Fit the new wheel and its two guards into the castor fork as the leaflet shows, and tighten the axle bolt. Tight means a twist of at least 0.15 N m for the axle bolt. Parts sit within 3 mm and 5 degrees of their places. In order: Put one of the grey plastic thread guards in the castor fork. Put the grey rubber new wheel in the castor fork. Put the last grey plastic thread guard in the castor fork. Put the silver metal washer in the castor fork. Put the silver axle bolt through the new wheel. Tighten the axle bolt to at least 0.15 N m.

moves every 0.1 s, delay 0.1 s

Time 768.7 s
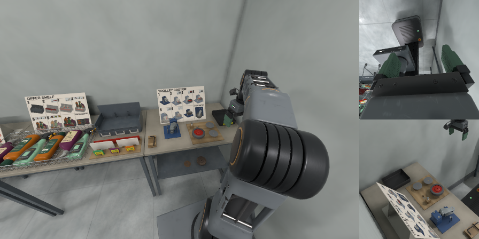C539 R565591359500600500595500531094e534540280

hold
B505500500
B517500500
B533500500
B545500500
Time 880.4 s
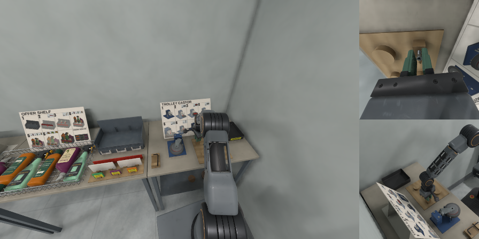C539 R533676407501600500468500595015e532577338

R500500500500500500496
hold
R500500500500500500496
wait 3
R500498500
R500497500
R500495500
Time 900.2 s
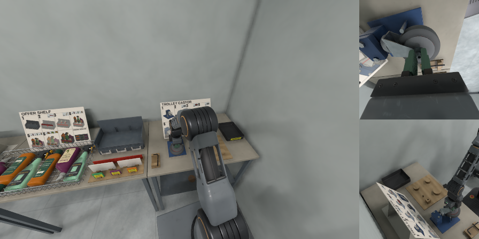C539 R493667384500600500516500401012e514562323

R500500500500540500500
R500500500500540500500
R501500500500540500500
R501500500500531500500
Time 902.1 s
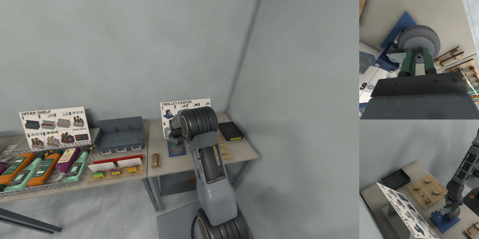C539 R493667384500600500476500403021e514562323

R500500500500439500500
R500500500500439500500
R501500500500440500500
R500499500500440500500
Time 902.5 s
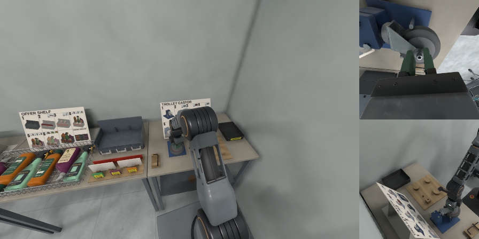C539 R494667384500600500560500420021e514562323

R500499500500440500500
R500500499500439500500
R500500500500440500500
R500500500500439500500
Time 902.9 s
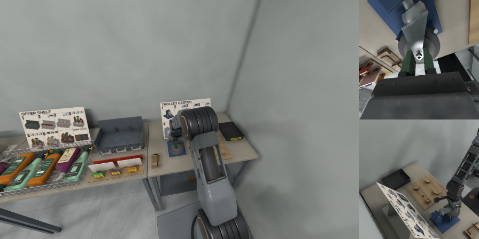C539 R494667384500600500600500497021e514561323

R500500500500440500500
R500500500500454500500
R500500500500478500500
hold
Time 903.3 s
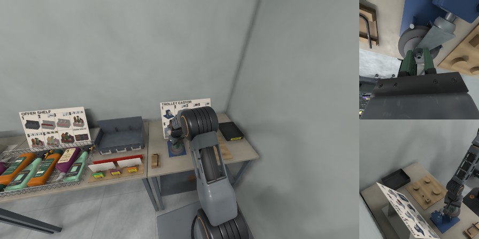C539 R494667384500600500569500572021e514562323

hold
hold
R500500500500500500500
hold
hold
R500500500500500500496
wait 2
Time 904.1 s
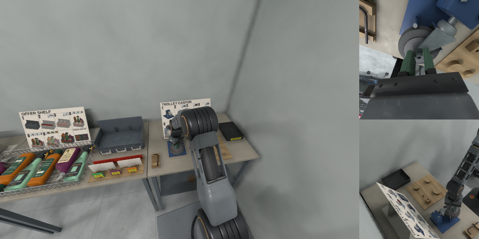C539 R494667384500600500566500576021e514562323

hold
R501500500500500500496
hold
R500500500500500500497
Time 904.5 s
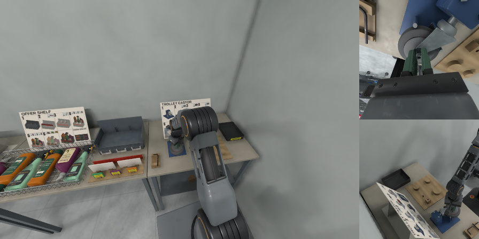C539 R494667384500600500566500576013e514562323

hold
R500500500500500500497
hold
R500500500500500500497
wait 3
R500500500500509500500
R500500500500525500500
R500500500500536500500
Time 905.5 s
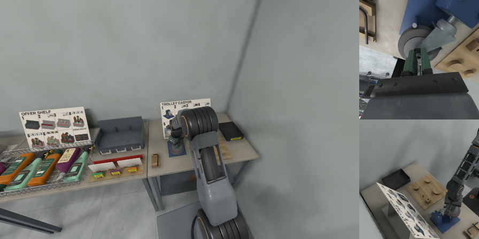C539 R494667384500600500567500575012e514562323

R500500500500540500500
R500500500500540500500
R500500500500540500500
R500500500500540500500
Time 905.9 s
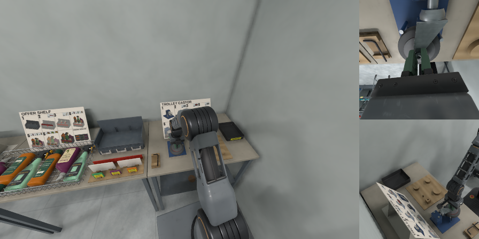C539 R494667384500600500595500531012e514561323

R500500500500540500500
R500500500500539500500
R500500500500540500500
R500500500500541500500
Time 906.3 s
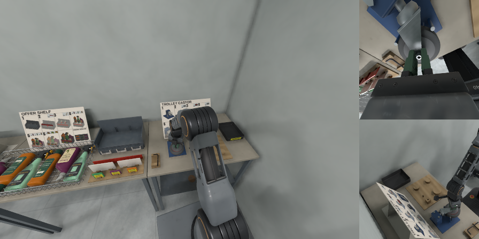C539 R494667384500600500594500465012e514561323

R500500501500540500500
R500500501500539500500
R500500501500540500500
R500500500500540500500
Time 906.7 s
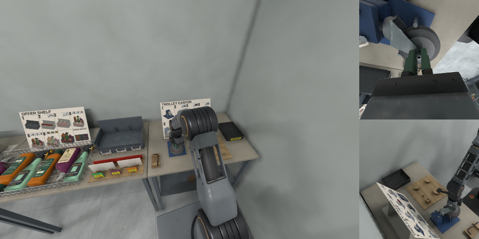C539 R493667384500600500564500423012e514562323

R500500500500540500500
R500500500500540500500
R500500500500540500500
R500500500500540500500
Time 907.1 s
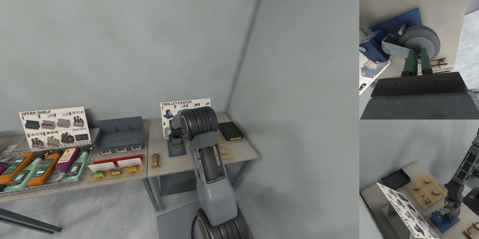C539 R493667384500600500501500400012e514562323

R500500500500540500500
R500500500500539500500
R500500500500531500500
R500500500500515500500
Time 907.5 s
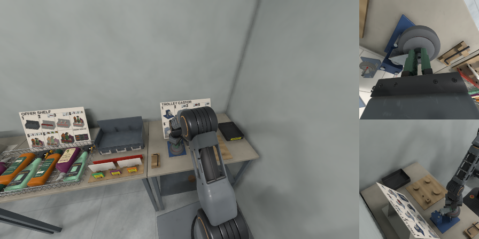C539 R493667384500600500445500416012e514562323

R500500500500504500500
hold
hold
R500500500500500500509
hold
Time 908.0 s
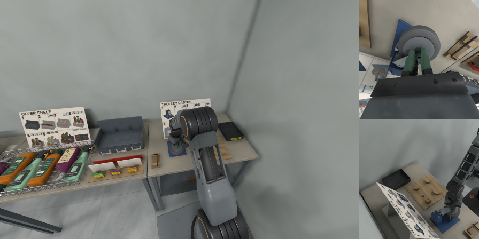C539 R493667384500600500434500425012e514562323

hold
hold
hold
hold
R500500500500487500500
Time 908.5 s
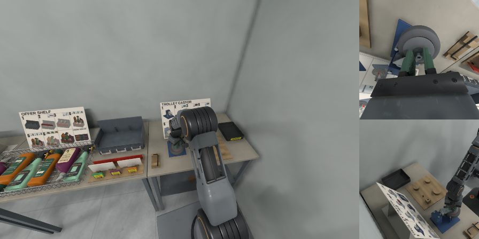C539 R493667384500600500434500425021e514562323

R500500500500463500500
R501500500500446500500
R501500500500440500500
R500500500500439500500
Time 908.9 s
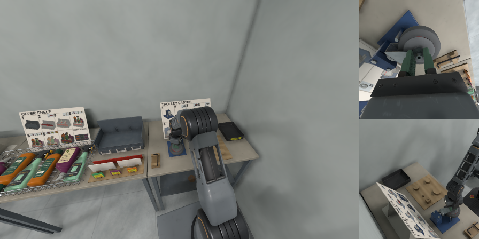C539 R494667384500600500486500401021e514562323

R500500500500439500500
R500500500500441500500
R500500500500440500500
R500500500500440500500
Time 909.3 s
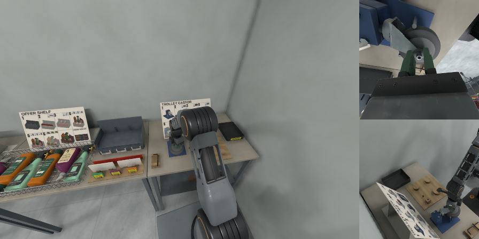C539 R494667384500600500569500427021e514562323

R500500500500440500500
R500499500500440500500
R500499500500440500500
R500500500500440500500
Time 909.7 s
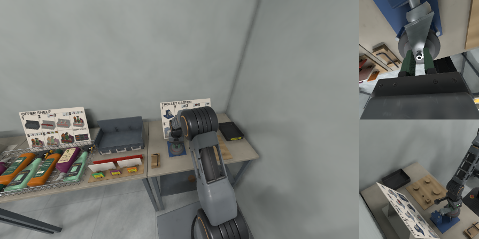C539 R494667384500600500600500497021e514562323

R501500500500440500500
R500500500500453500500
R500500500500477500500
hold
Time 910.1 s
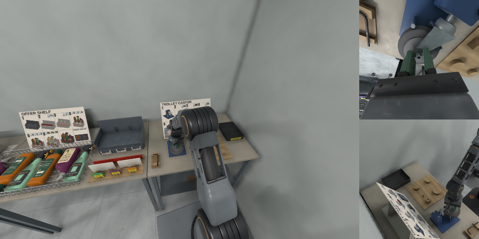C539 R494667384499600500570500571021e514562323

R500500500500499500500
hold
hold
R500500500500501500496
hold
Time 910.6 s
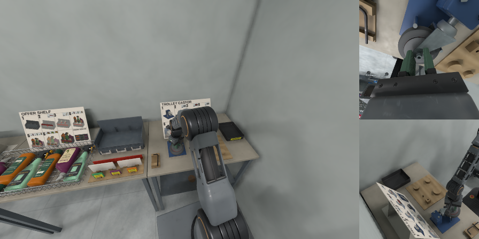C539 R494667384499600500566500576021e514562323

hold
hold
R500500500500500500496
hold
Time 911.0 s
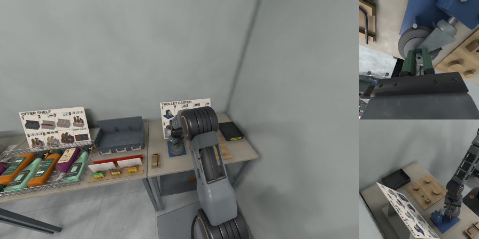C539 R494667384499600500566500575017e514562323

R500500500500500500497
hold
R500500500500500500497
hold
hold
R500500500500500500497
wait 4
R500500500500509500500
R500500500500524500500
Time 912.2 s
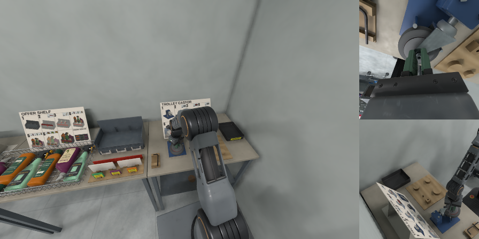C539 R494667384499600500567500574012e514562323

R500500500500536500500
R500500500500540500500
R500500500500540500500
R500500500500540500500
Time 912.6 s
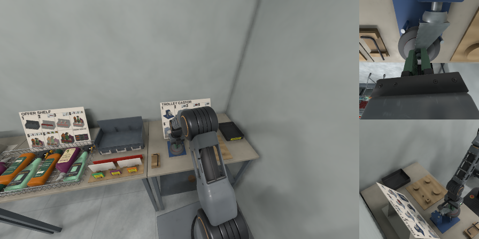C539 R494667384500600500595500531012e514562323

R500500500500540500500
R500500500500540500500
R500500500500540500500
R500500500500540500500
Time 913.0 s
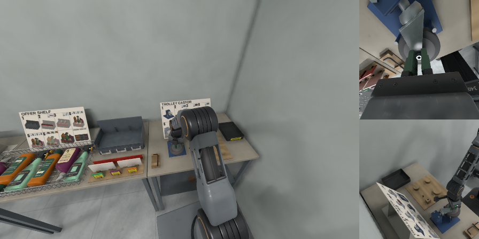C539 R494667384500600501596500472012e514562323

R500500500500540500500
R500500500500539500500
R500500500500540500500
R500500500500540500500
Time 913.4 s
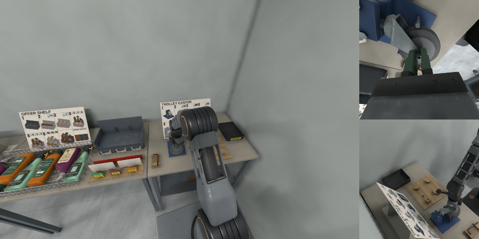C539 R494667384500600501564500423012e514562323

R500500500500541500500
R500500500500540500500
R500500500500540500500
R500500500500540500500
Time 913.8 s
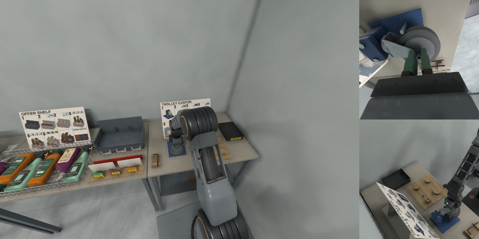C539 R494667384500600500509500400012e514562323

R500500500500540500500
R500500500500540500500
R500500500500540500500
R500500500500531501500
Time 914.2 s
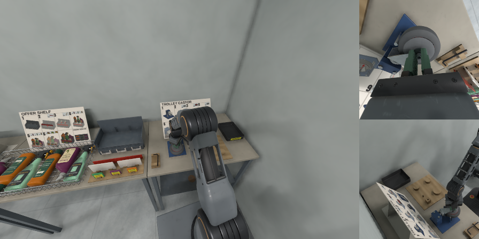C539 R494667384501600500451500413012e514562323

R500500500500516500500
hold
hold
R500500500500500500509
hold
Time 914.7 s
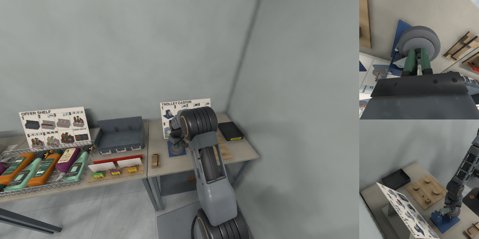C539 R494667384501600500434500425012e514562323

hold
hold
hold
hold
R500500500500487500500
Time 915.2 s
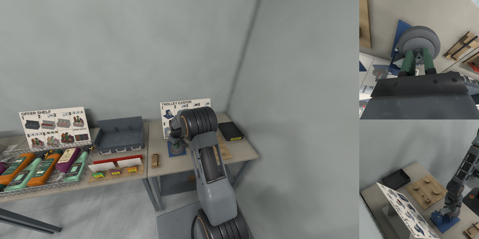C539 R494667384501600500434500425021e514562323

R500500500500463500500
R500500500500446500500
R500500500500440500500
R500500500500440500500
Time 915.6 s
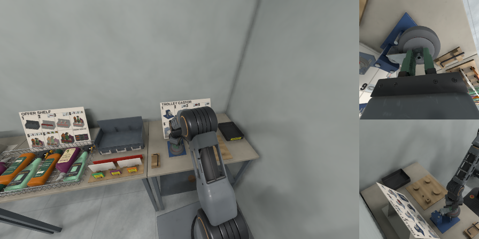C539 R494667384501600500475500403021e514562323

R500500500500440500500
R500500501500441500500
R500500501500440500500
R500500500500439500500
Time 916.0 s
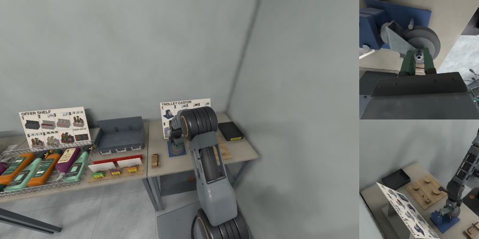C539 R493667384500600501550500413021e514562323

R500500500500439500500
R501499500500439500500
R500500500500439500500
R500500500500440500500
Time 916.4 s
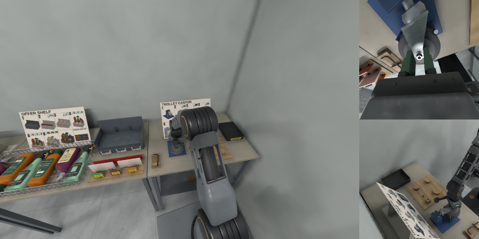C539 R494667384500600501600500497021e514562323

R500500500500440500500
R500500500500454500500
R500500500500477500500
hold
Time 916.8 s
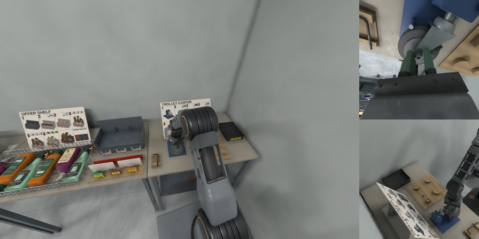C539 R494667384499600500570501571021e514562323

R500500499
hold
R500500500500500500500
hold
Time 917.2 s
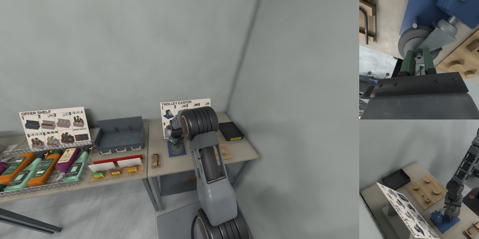C539 R494667384499600500566501575021e514562323

R500500500
hold
R500500500500500500496
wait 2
R500500500500500500496
hold
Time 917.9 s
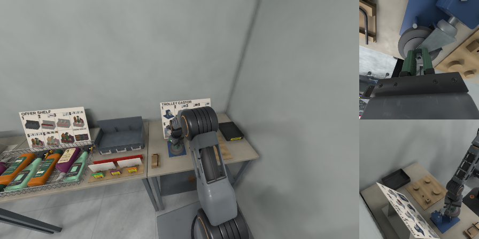C539 R494667384499600500566501575014e514562323

R500500500500500500496
hold
R500499500500500500497
hold
R500499500500500500497
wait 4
R500499500500508500500
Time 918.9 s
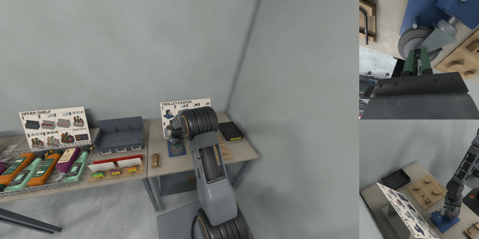C539 R494667384499600500566501575012e514562323

R500500500500523500500
R500500500500534500500
R500500500500537500500
R500500500500537500500
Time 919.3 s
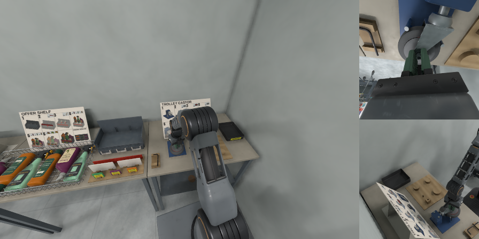C539 R494667384499600500589501546012e514562323

R500500500500538500500
R500500500500537500500
R500500500500537500500
R500500500500538500500
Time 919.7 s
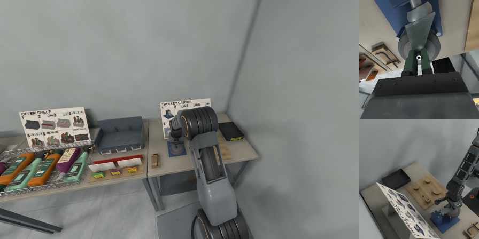C539 R494668384500600501600501493012e514562323

R500500500500538500500
R500500500500537500500
R500500500500536500500
R500500500500537500500
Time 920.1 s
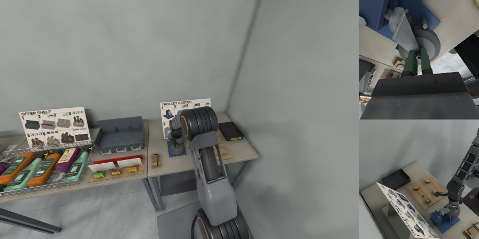C539 R494668384500600501580501441012e514562323

R500500500500537500500
R500500500500538500500
R500500500500529500500
R500499500500514500500
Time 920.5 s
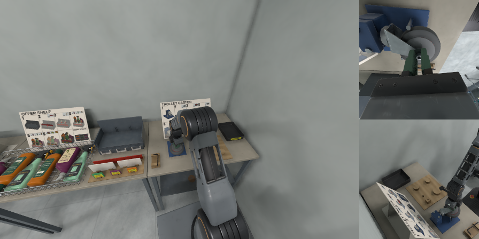C539 R494668384500600501538501407012e514562323

hold
hold
R500499500500500500509
hold
hold
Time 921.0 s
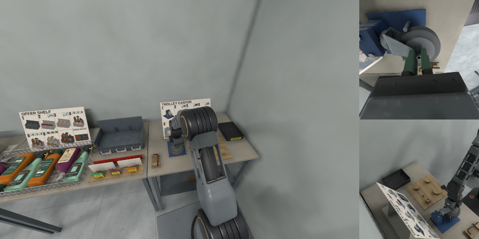C539 R494668384501600501531500405012e514562323

hold
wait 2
R500501500500500500496
hold
R500500500
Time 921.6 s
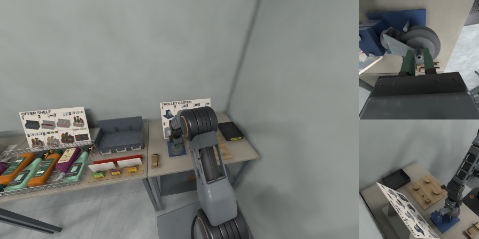C539 R494667384501600501531501405021e514562323

hold
R500500500500500500496
R500500500
R500500500500500500497
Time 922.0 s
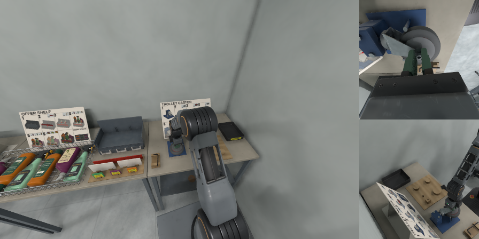C539 R493667384501600501531501405013e514562323

hold
R500500500500500500497
hold
R500500500500500500497
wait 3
R500500500500503500500
R500500500500509500500
R500500500500514501500
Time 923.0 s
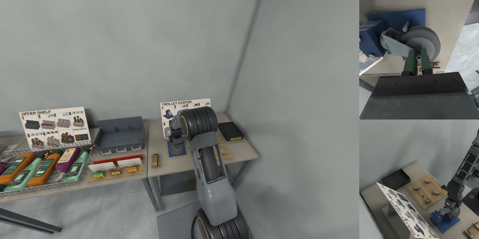C539 R493668384501600501528500404012e514562323

R500500500500516501500
R500500500500516500500
R500500500500516500500
R500500500500515500500
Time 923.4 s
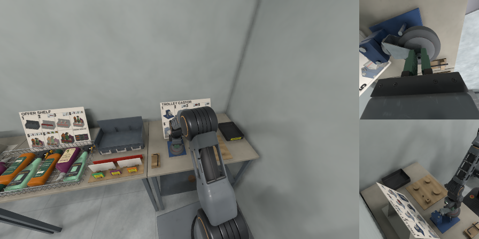C539 R493668384500600501505501400012e514562323

R500500500500515500500
R500500500500515500500
R500500500500516500500
R500500500500515500500
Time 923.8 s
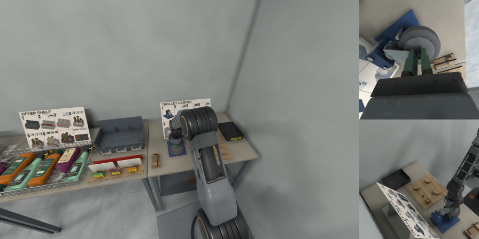C539 R493668384500600501482501402012e514562323

R500500500500515500500
R500500500500515500500
R500500500500516500500
R500500500500516500500
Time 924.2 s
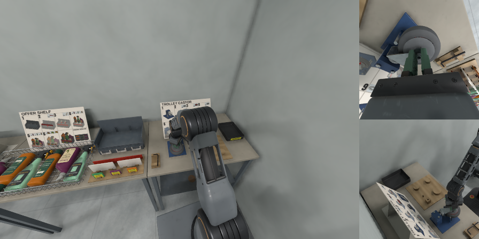C539 R493668384500600500460501408012e514562323

R500500500500515500500
R500500500500515500500
R500500500500515500500
R500500500500512500500
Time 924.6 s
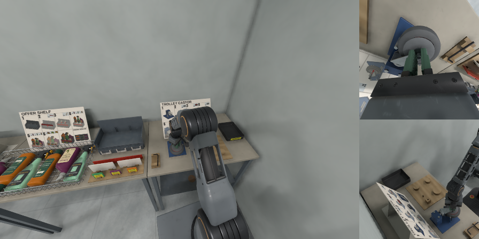C539 R493668384500600500440501420012e514562323

hold
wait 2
R500500500500500500509
hold
hold
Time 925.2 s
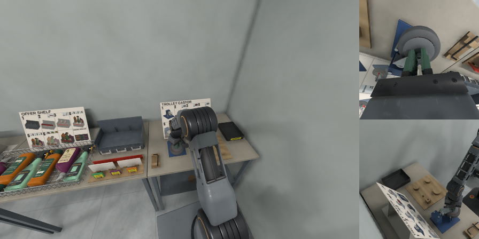C539 R494668384500600500434501425012e514562323

hold
hold
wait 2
R500500500500487500500
R500500500500463500500
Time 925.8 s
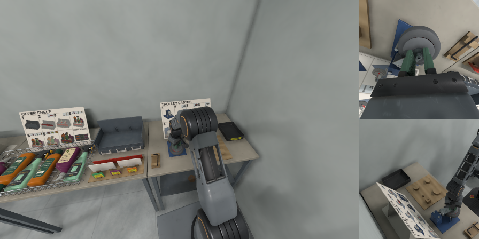C539 R493668384500600500434501425021e514562323

R500500500500446500500
R501500500500440500500
R501500500500439499500
R500500500500439499500
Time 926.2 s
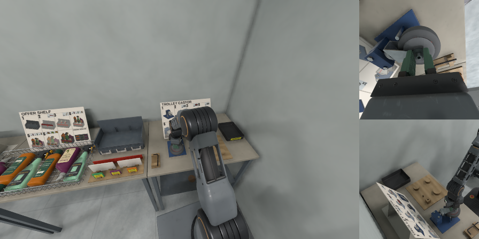C539 R494668384500600501496501400021e514562323

R499500500500439500500
R500500500500440500500
R501499501500440499500
R500500500500440499500
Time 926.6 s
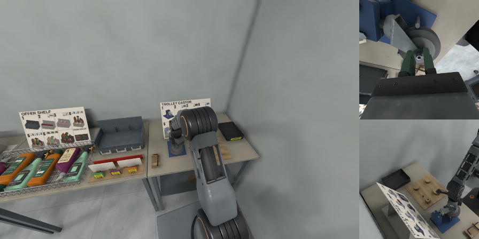C539 R494668384500600501576501435021e514562323

R500500500499440499500
R500500500499440500500
R500500500500440500500
R500500500500439500500
